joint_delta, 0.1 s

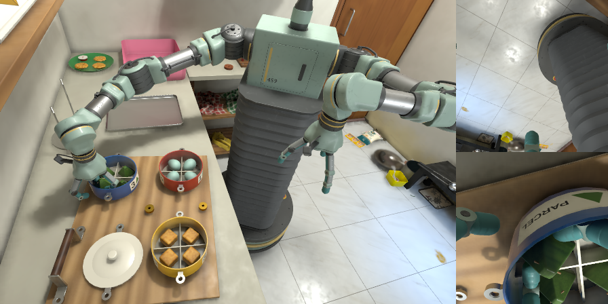R joints 68 51 -67 53 -137 104 -9, 560 -511 36, 0 0 -100, -92 40 0, 50, tips 0 -40 137, 26 14 133, -26 14 134. L joints 101 32 -88 112 -116 114 -47, 438 114 238, 0 0 -100, 0 -100 0, 142, tips 0 82 147, 71 -41 147, -71 -41 147. Torso joints 365. Base. Camera 976 -52 732, -72 -10 -69, -23 97 10

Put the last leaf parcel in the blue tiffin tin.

R501501500502500501500485t500501500i497499499m503499499 B500500500
